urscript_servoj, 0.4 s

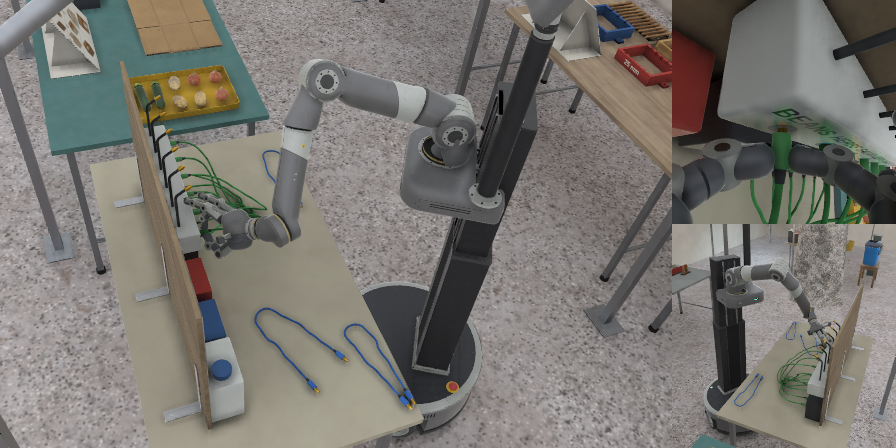R joints -11 67 35 103 74 -87 16, 690 274 1008, 86 -19 -48, 32 -53 78, 8, tips 0 -19 156, 30 95 176, 0 12 160, -30 96 176. Torso joints 944. Base. Camera 231 1498 2454, 5 -68 -73, -98 -17 9
servoj([-0.1913, 1.1613, 0.6081, 1.7995, 1.2931, -1.5169, 0.2877])
rq_move(242)
set_thumb([0.000, -0.019, 0.156])
set_index([0.030, 0.095, 0.176])
set_middle([0.000, 0.012, 0.160])
set_ring([-0.030, 0.096, 0.176])
set_torso([0.944])
set_base([0.000, 0.000, 0.0000])

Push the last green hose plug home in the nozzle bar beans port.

servoj([-0.1928, 1.1540, 0.6057, 1.8103, 1.2927, -1.5234, 0.2991])
rq_move(232)
set_thumb([0.000, -0.023, 0.156])
set_middle([0.000, 0.015, 0.160])
set_base([0.000, 0.000, 0.0009])
